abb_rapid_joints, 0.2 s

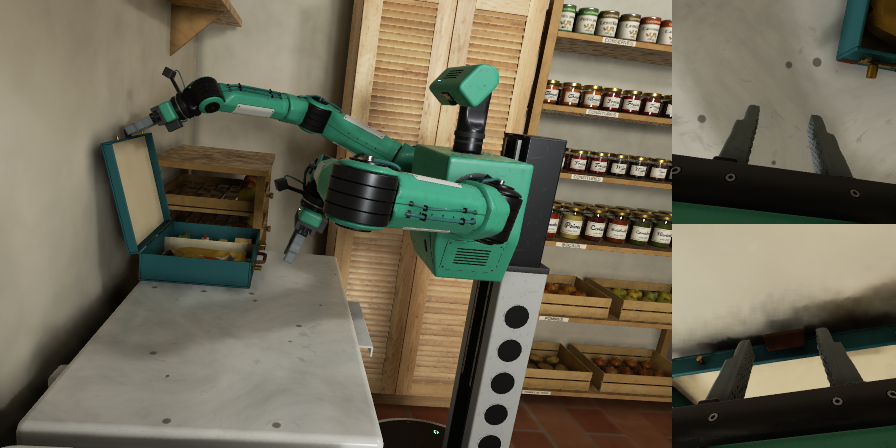R joints 112 17 -106 61 66 -52 58, 902 -111 352, 86 0 -51, 0 -100 0, 59. L joints 100 41 -96 131 76 -86 92, 478 127 124, 35 0 -94, 0 -100 0, 46. Torso joints 581. Base. Camera 499 1226 473, -11 -97 -24, -99 8 11
T_ROB_R: MoveAbsJ [112.5,16.7,-105.8,61.3,65.5,-52.0,58.5], vmax, fine, tool0;
T_ROB_R: g_MoveTo 59.3;
T_ROB_L: MoveAbsJ [100.4,40.6,-95.6,131.3,76.1,-86.1,91.5], vmax, fine, tool0;
T_ROB_L: g_MoveTo 46.0;
Set_torso [581.3];
Set_base [0.0,0.0,0.0];

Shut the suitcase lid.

T_ROB_R: MoveAbsJ [111.1,15.5,-105.5,58.4,65.4,-50.7,57.3], vmax, fine, tool0;
Set_base [0.0,0.1,0.0];
